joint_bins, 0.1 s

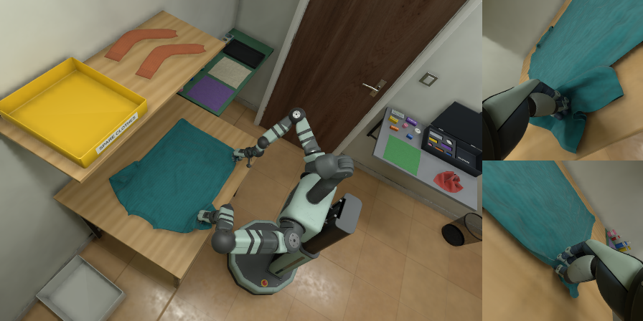R joints 115 41 41 120 40 33 -22, 484 -204 13, 0 0 -100, 100 0 0, 0, tips 13 39 102, 20 47 104, 4 47 104, -10 44 102. L joints 117 39 39 128 49 39 -2, 451 217 13, 1 -1 -100, -99 -16 0, 0, tips 12 -45 103, 18 -42 105, 4 -39 105, -11 -38 102. Torso joints 680. Base. Camera 286 699 1429, 10 -54 -83, -86 -47 20

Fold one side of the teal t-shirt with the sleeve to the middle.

128 128 128 128 128 128 128 0 128 128 128 128 128 128 128 128 128 128 128 128 131 128 129 130 130 126 130 0 128 128 128 128 128 128 128 128 128 128 128 128 128 128 128 128
